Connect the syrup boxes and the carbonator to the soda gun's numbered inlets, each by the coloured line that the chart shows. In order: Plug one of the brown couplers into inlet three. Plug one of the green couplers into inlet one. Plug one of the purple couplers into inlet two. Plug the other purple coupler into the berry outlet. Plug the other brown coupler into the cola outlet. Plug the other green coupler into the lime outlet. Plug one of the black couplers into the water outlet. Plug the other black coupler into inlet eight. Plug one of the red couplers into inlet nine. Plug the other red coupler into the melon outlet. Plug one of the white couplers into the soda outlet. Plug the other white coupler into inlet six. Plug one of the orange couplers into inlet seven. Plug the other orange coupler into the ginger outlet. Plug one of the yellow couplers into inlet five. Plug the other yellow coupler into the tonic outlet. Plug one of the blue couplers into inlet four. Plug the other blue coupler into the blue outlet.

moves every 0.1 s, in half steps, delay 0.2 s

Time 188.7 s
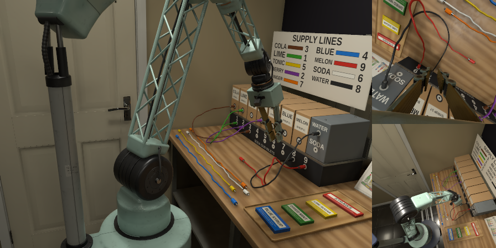C519 R602619556534594509433517572025e508459491

R472522526505464507500
R472522526503464507500
R472522526503462507500
R472522526505462507500
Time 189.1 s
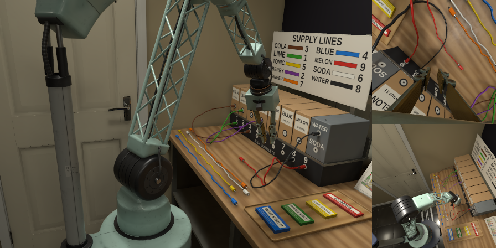C519 R595624562526595519415513552025e510460491

R474522526505464509500
R472520526505464509500
R472520526505464507500
R472520526505462507500
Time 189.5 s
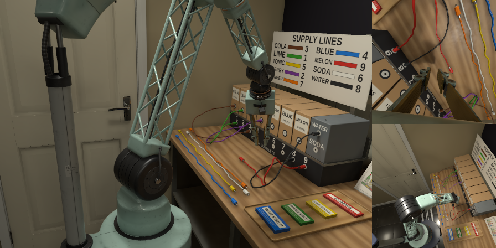C519 R589629567516595526404509526025e514461493

R472520526503462507500
R472522526503464509500
R470522526505464509500
R474524526505464507500
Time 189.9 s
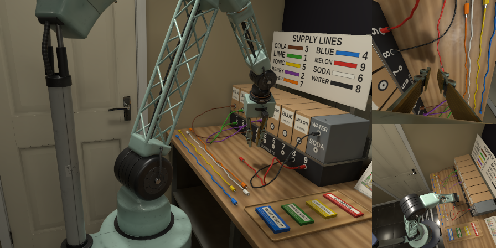C519 R583633573504595531400505498025e518464497

R473534528505466507500
R475544529503472507500
R483544522501484504500
R490534513
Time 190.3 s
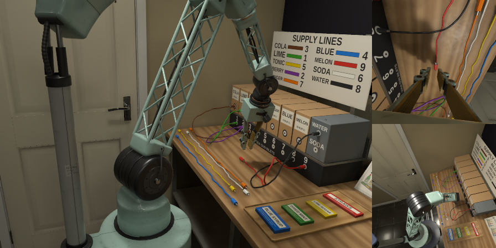C519 R578638578493594532403501475025e525468503

R497522506
R499512504
R500506502
R500504500
